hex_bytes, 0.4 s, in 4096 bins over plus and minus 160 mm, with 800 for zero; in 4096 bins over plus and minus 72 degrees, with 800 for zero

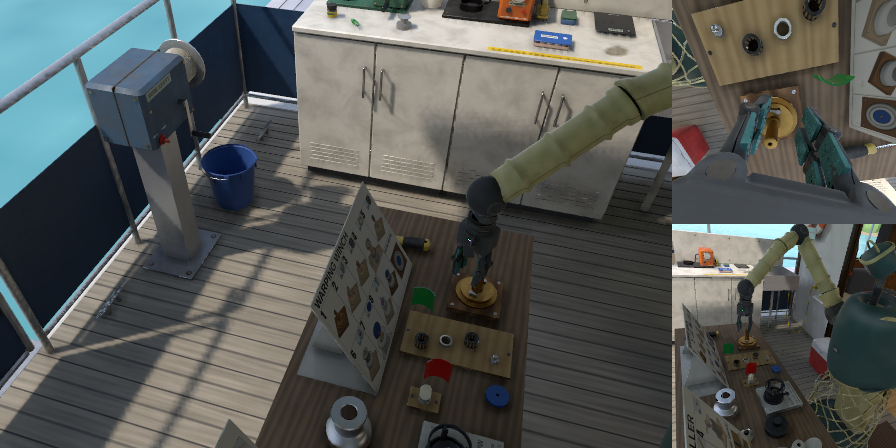R 322 993 915, 0 100 0, -71 0 70, 43. Camera 1960, 0 68 74, 100 0 0

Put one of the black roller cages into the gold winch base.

D838089F17FE8058869E2
